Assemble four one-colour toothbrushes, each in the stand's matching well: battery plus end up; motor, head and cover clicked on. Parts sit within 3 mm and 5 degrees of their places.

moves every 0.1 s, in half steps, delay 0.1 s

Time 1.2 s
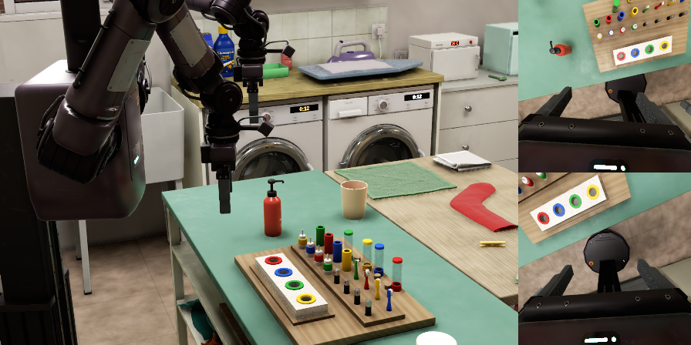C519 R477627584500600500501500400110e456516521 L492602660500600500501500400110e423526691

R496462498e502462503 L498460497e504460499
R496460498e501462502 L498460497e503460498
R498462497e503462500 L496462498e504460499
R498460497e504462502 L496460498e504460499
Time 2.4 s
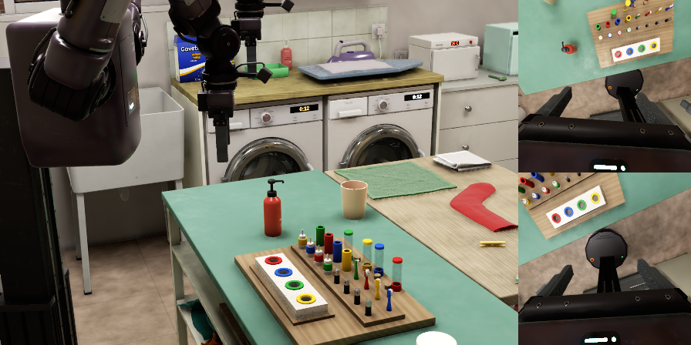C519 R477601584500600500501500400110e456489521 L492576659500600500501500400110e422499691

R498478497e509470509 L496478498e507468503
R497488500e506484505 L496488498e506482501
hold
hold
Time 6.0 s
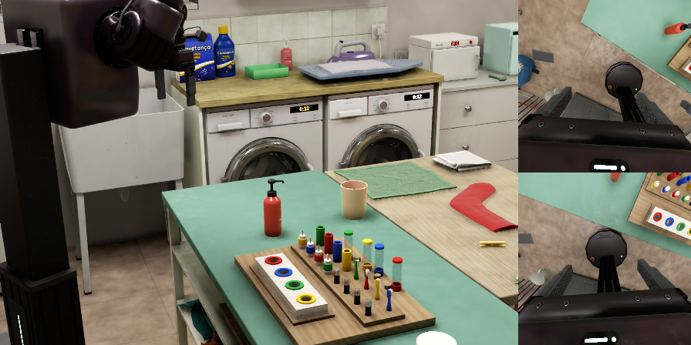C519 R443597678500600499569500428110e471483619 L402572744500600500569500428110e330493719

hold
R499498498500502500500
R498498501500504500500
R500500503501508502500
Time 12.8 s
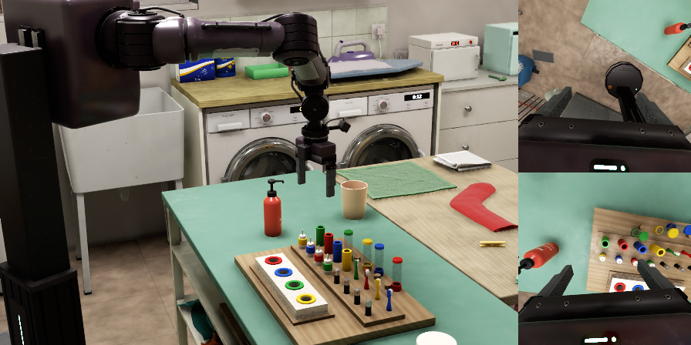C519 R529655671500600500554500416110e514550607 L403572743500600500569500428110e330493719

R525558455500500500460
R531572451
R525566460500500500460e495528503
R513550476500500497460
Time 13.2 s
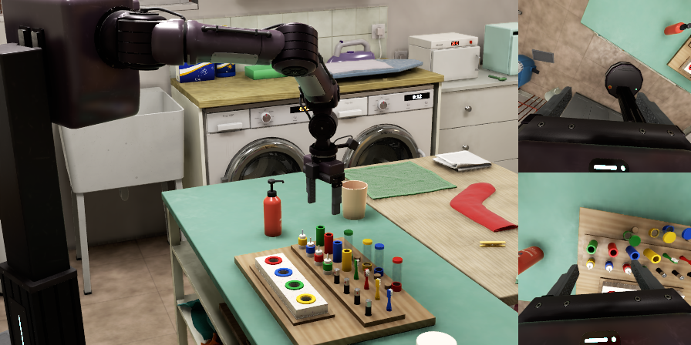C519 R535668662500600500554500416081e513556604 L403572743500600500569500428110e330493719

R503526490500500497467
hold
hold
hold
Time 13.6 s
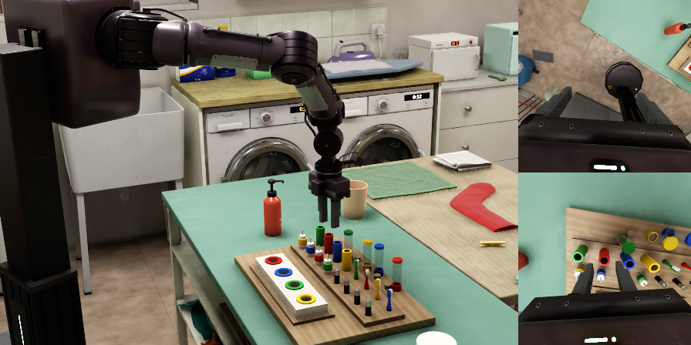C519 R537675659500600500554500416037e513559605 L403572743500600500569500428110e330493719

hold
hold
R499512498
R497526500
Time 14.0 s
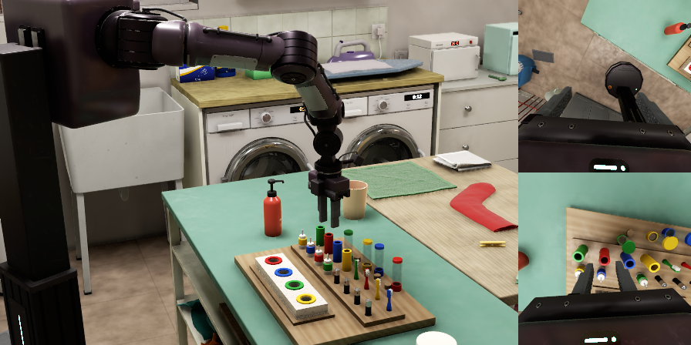C519 R537675659501600500554500416037e513559605 L403572743500600500569500428110e330493719

R497544500
R497554500
R498542497
R499522498501500502500
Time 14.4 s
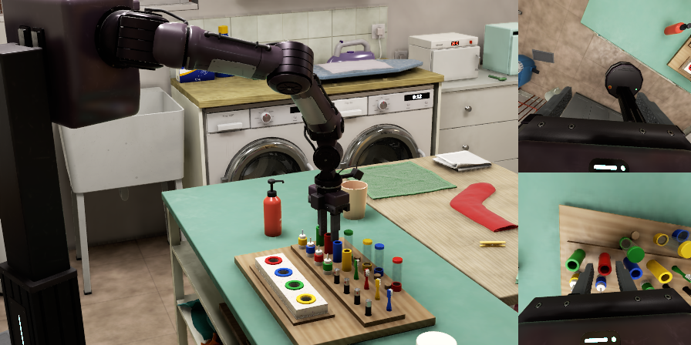C519 R537684659500600500554500416037e511565608 L403572743500600500569500428110e330493719

hold
R496500498
R498498497499500498463
hold
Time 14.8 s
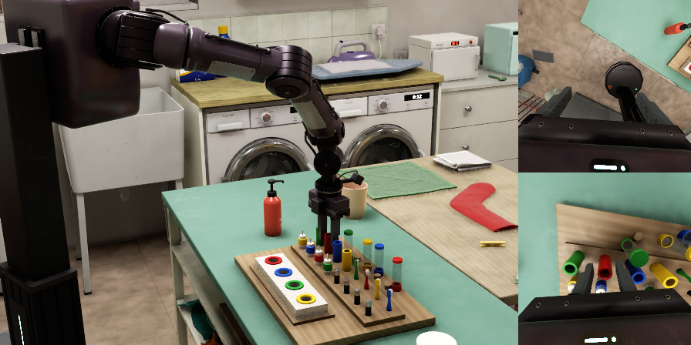C519 R536687659500600500554500416037e510567609 L403572743500600500569500428110e330493719

hold
hold
hold
hold
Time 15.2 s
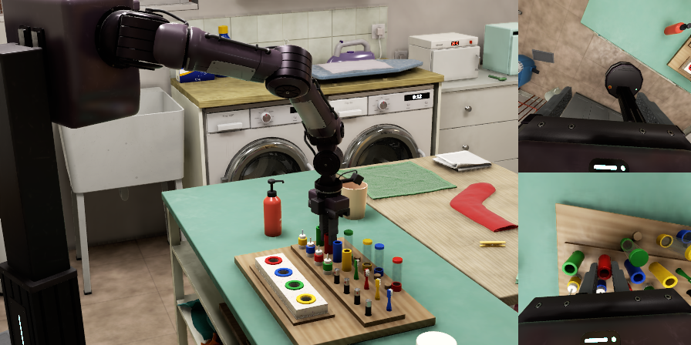C519 R536687659500600500554500416022e510567610 L403572743500600500569500428110e330493719

R499494498
R499474498
R496450498e510464486
R488428494
R475416486
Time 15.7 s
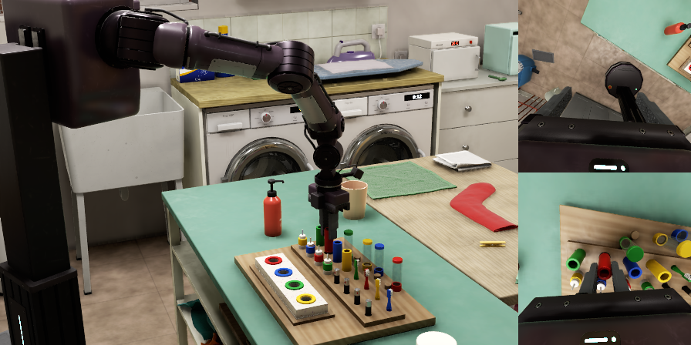C519 R536682659500600500554500416022e512563607 L403572743500600500569500428110e330493719

R447432471
R421456455
R408482447e499486440
R404500448501500502500e496496449
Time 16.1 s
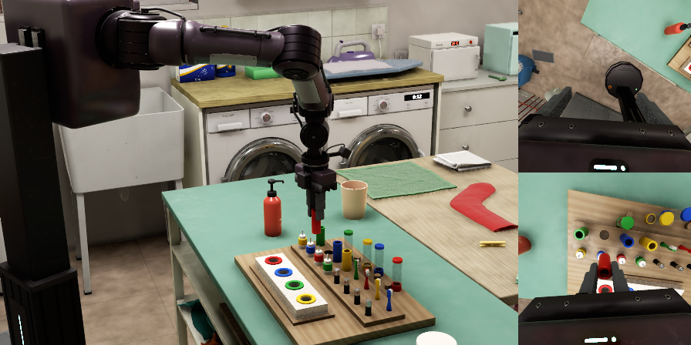C519 R526667653501600500554499416022e514555593 L403572743500600500569500428110e330493719

R405518450e494508460
R412532452e494514475
R437540467e496520491
R464538481e496526498
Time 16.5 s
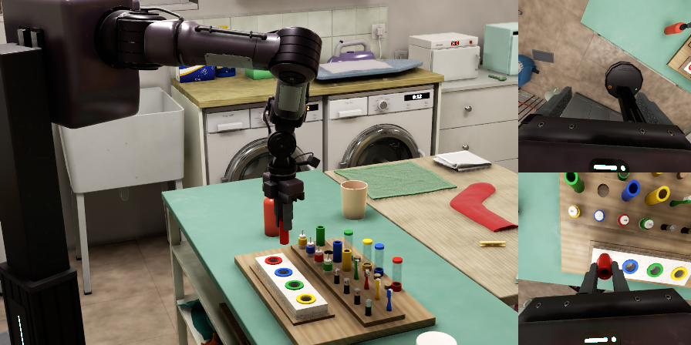C519 R505671642500600500554500416022e513555584 L403572743500600500569500428110e330493719

R483524490
hold
hold
hold
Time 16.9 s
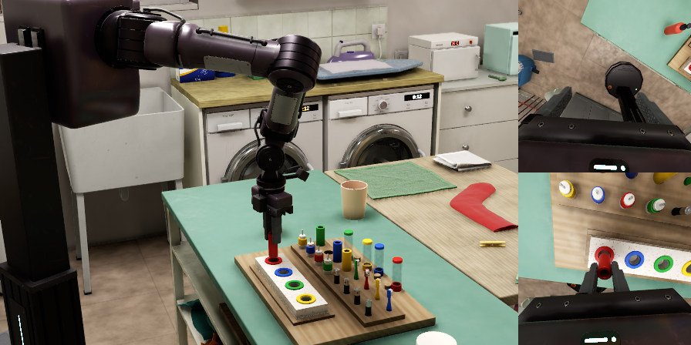C519 R501676639500600500554500416022e512559583 L403572743500600500569500428110e330493719

R498504501
R498512501
R499516498
R499518498
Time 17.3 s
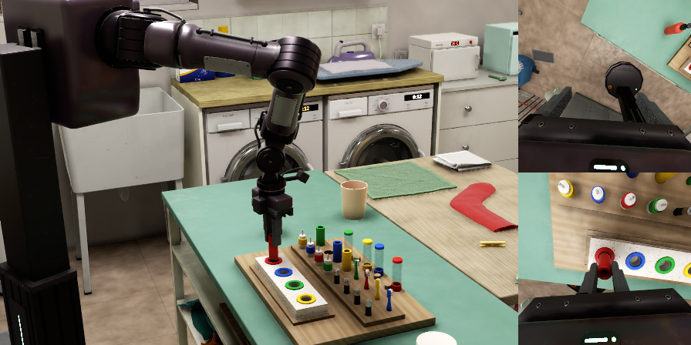C519 R501678640500600500554500416022e512559584 L403572743500600500569500428110e330493719

R499522498
R499526498
R497522500
R499514498
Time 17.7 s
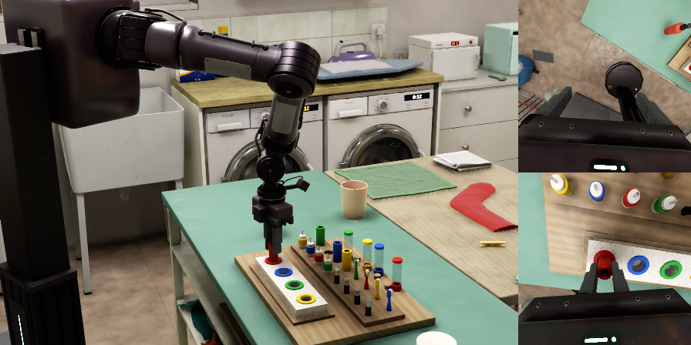C519 R501683640500600500554500416022e512562586 L403572743500600500569500428110e330493719

R499508498
R499502498
hold
hold
R499500498
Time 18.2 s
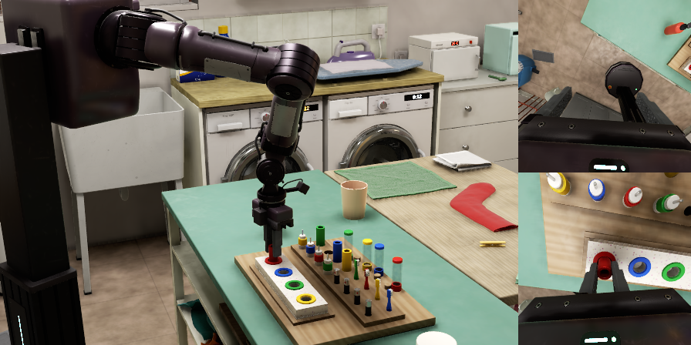C519 R501685640500600500554500416022e512563586 L403572743500600500569500428110e330493719

hold
hold
hold
R499498498
hold
hold
hold
R499498498500500500514
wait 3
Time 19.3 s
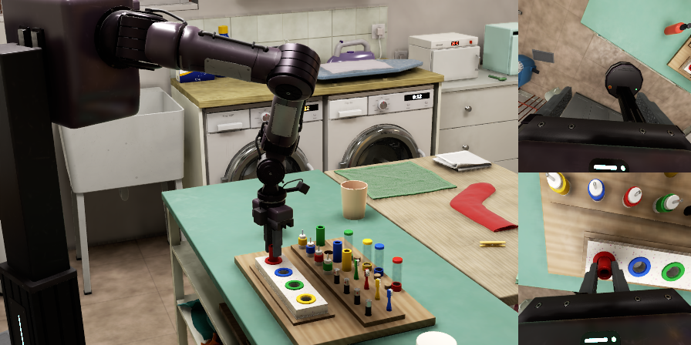C519 R501685639500600500554500416022e512563586 L403572743500600500569500428110e330493719

hold
R497488500
R498468501
R512458513
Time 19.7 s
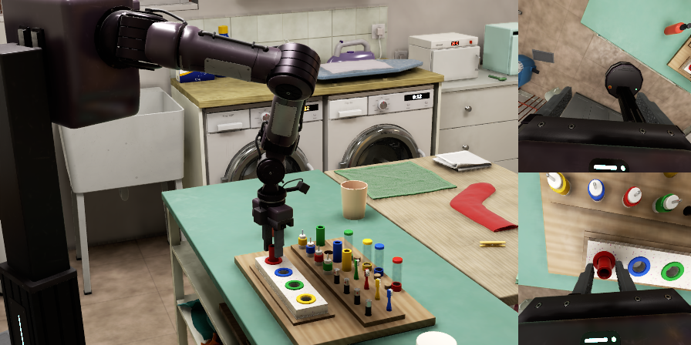C519 R501684639500600500554500416036e512563586 L403572743500600500569500428110e330493719

R533456533
R552466552
R564478565e507492559
R567490570e506496570
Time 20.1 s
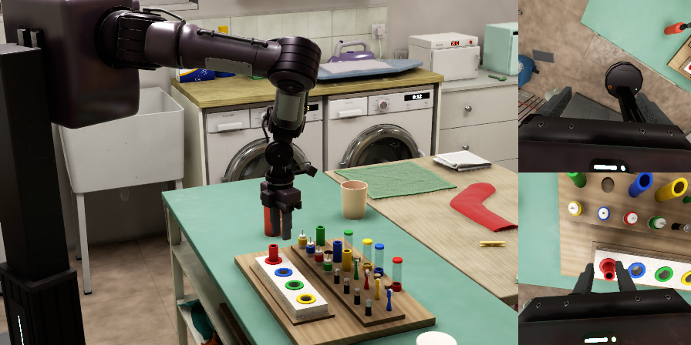C519 R506676645500600500554500416036e513560588 L402572743500600500569500428110e330493719

R570496570e501504573
R568502567e495512575
R567506566e489516584
R553514553
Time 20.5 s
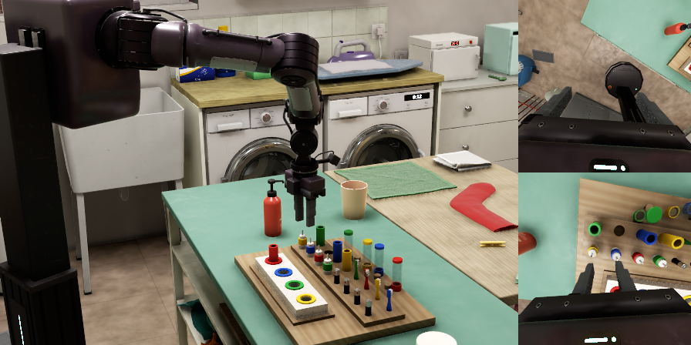C519 R521674661499600500554500416036e513560604 L403572743500600500569500428110e330493719

R536520536
R518516519
hold
hold
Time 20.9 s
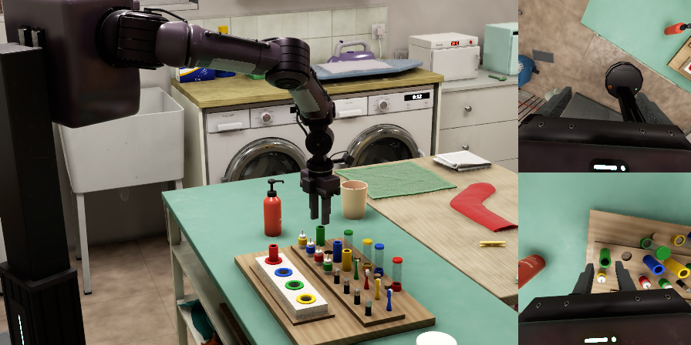C519 R532678672499600500554500416036e510564616 L403572743500600500569500428110e330493719

R499498496
hold
R499504498
R498514497
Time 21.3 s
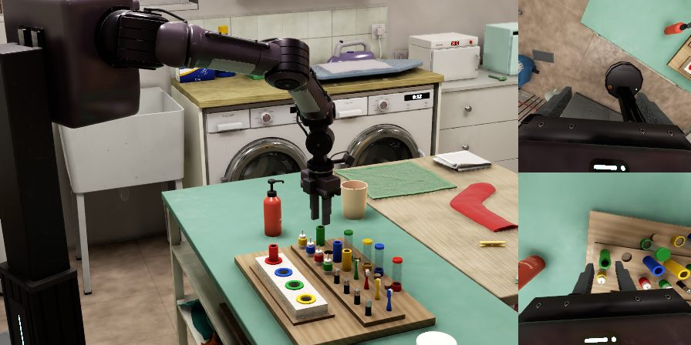C519 R532678672500600500554500416036e510564616 L402572743500600500569500428110e330493719

R499526496
R499538496
R496534498
R499520498
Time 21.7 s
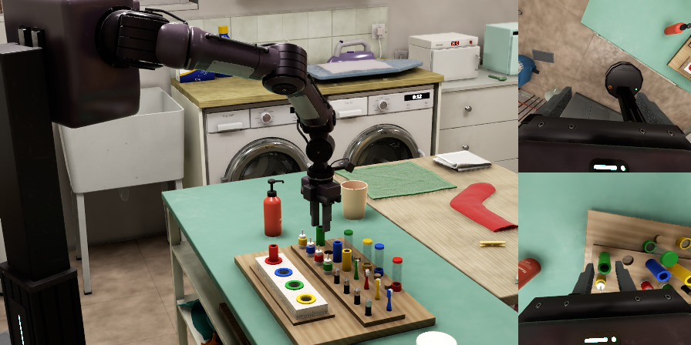C519 R532683672500600500554500416036e508568618 L403572743500600500569500428110e330493719

R499508498
hold
hold
R499498498500500497464
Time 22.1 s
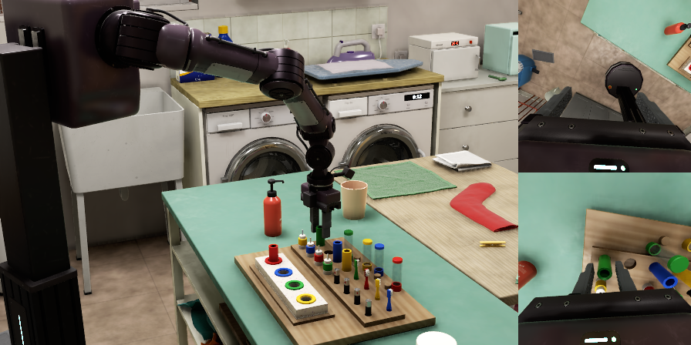C519 R532687672500600500554500416036e507570619 L403572743500600500569500428110e330493719

hold
R499498498500500500500
hold
hold
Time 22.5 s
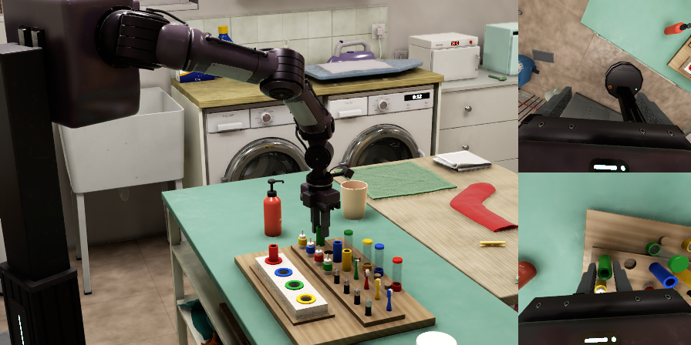C519 R532687672501600500554500416027e507570619 L403572743500600500569500428110e330493719

hold
R498492497
R498472497
R499448496
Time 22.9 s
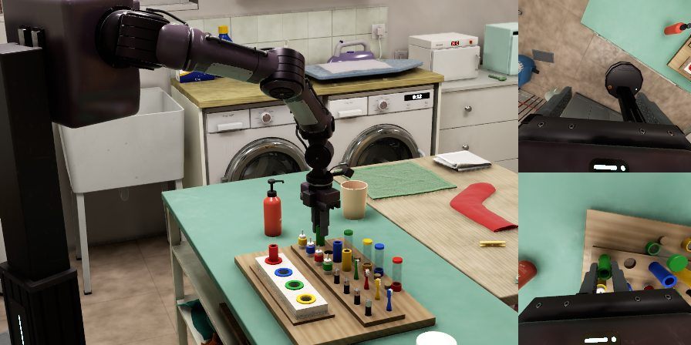C519 R532687672500600500554500416021e507570618 L403572743500600500569500428110e330493719

R494430485e520454469
R488424467e522448452
R478442435e519458427
R469466409e513472407 L498498497
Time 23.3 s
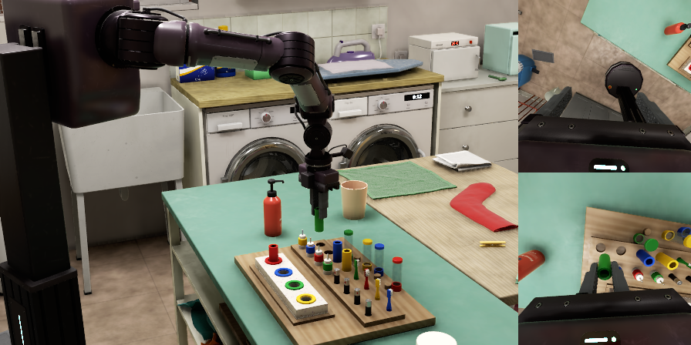C519 R531671667501600500554500416021e512560610 L403572743500600500569500428110e330493719

R467484396e505480403
R467494396
R466502397
R466506397
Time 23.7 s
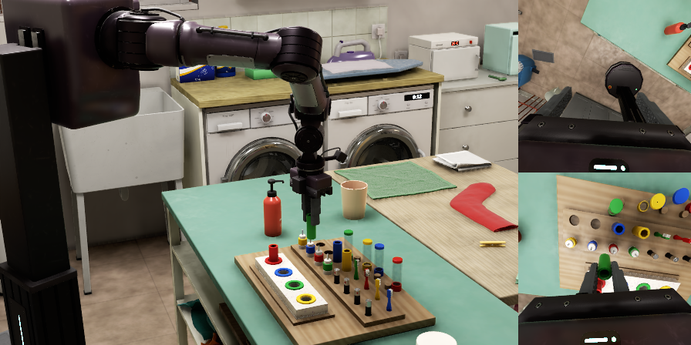C519 R524668644501600500554500416021e513555587 L403572743500600500569500428110e330493719

R466510397
R464514398
R464518398e466494426
R467522406e464496432
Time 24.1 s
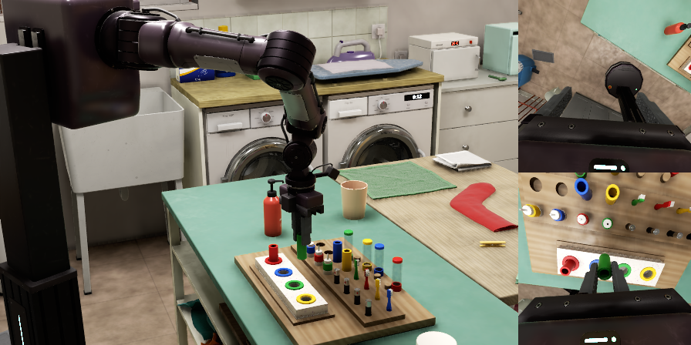C519 R516671621500600500554500416021e508554566 L403572743500600500569500428110e330493719

R475524427e472502454
R482522451e484504477
R492512479
hold
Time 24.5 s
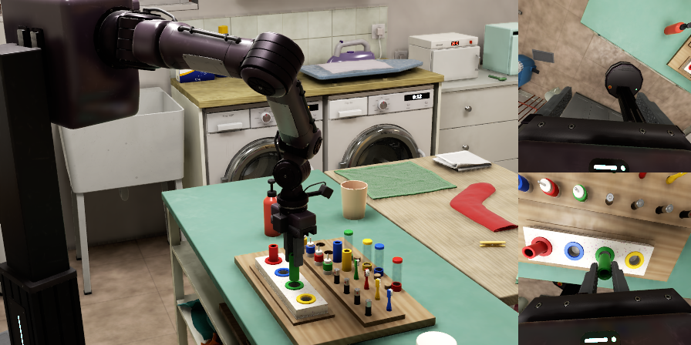C519 R512676607500600500554500416021e501554555 L403572743500600500569500428110e330493720

hold
hold
hold
hold
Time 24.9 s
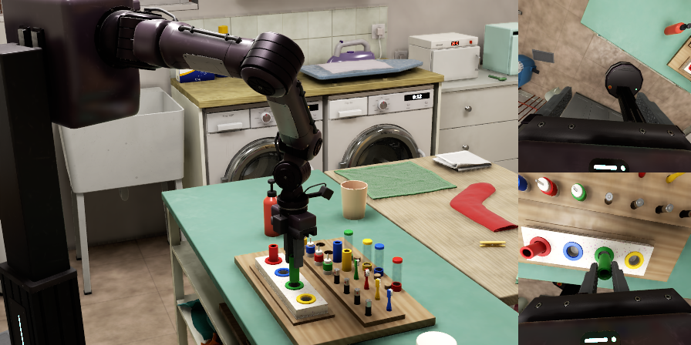C519 R512676607500600500554500416021e501554554 L403572743500600500569500428110e330493720

R497506500
R498512501
R498516501
R498518501
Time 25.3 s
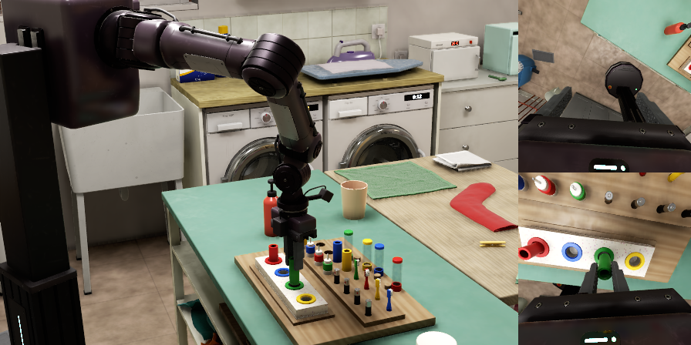C519 R512678607500600500554500416021e502554555 L403572743500600500569500428110e330493720

R497522500
R497524500
R497520500
R499514498
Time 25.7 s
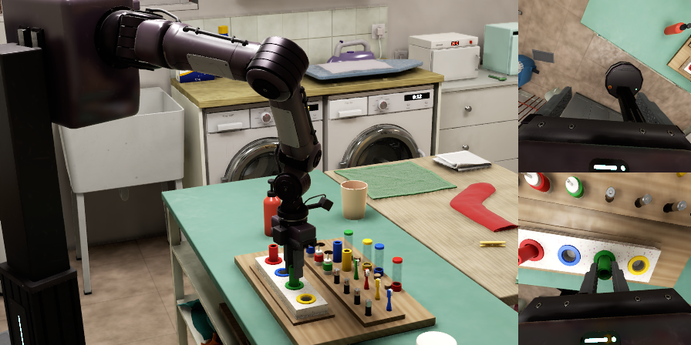C519 R512683607500600500554500416021e503556558 L403572743500600500569500428110e330493719

R497508500
hold
hold
hold
R499500498
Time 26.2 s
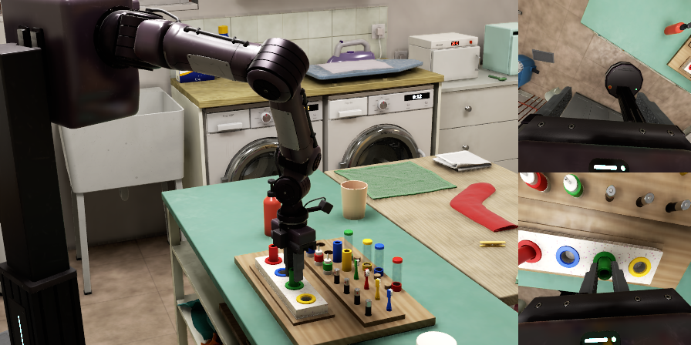C519 R512685607500600500554500416021e504557560 L403572743500600500569500428110e330493720

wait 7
R497498500500500500514
hold
hold
hold
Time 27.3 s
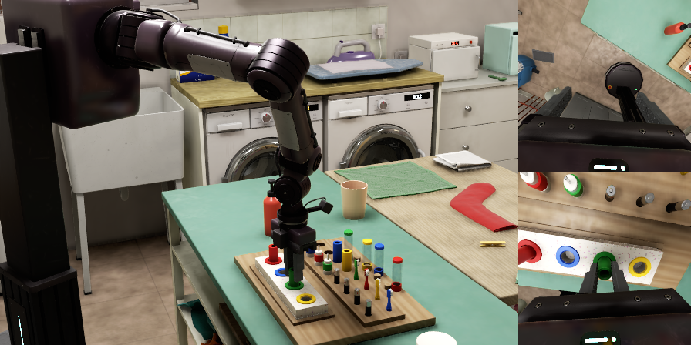C519 R512685607500600500554500416022e504557559 L403572743500600500569500428110e330493719

hold
hold
hold
R500484500
R501462502
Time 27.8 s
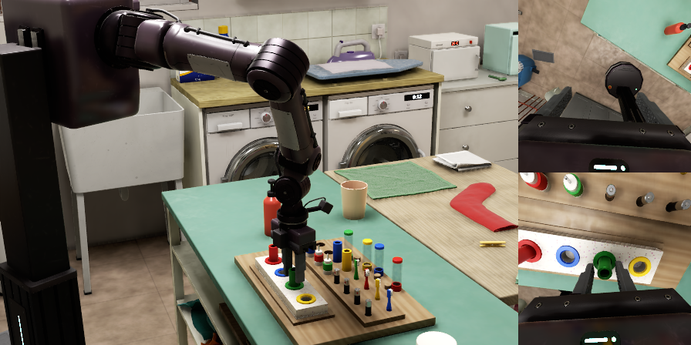C519 R512685607500600500554500416035e504557559 L403572743500600500569500428110e330493719

R512448516
R528444539
R545454563
R557474580
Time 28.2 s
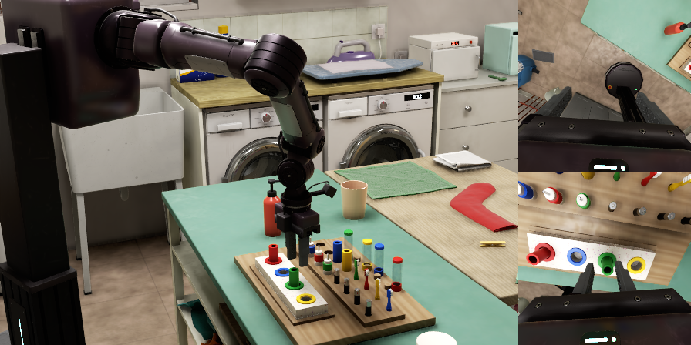C519 R515675611500600501554500416035e503554557 L403572743500600500569500428110e330493719

R561492589e540510587
R563502588e537510596
R562508586
R559516583
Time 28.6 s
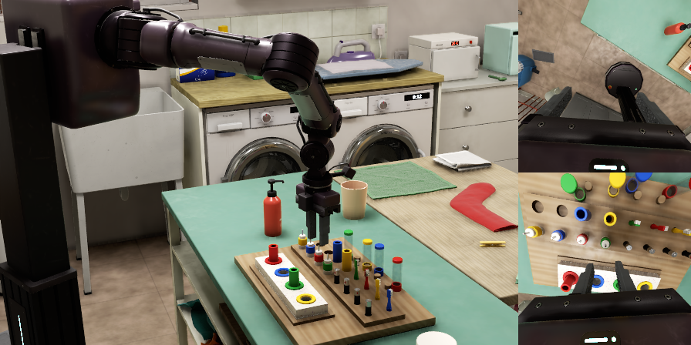C519 R527672628500600500554500416035e510556575 L403572743500600500569500428110e330493719

R546522568
R531526547
R517518524
R506506508
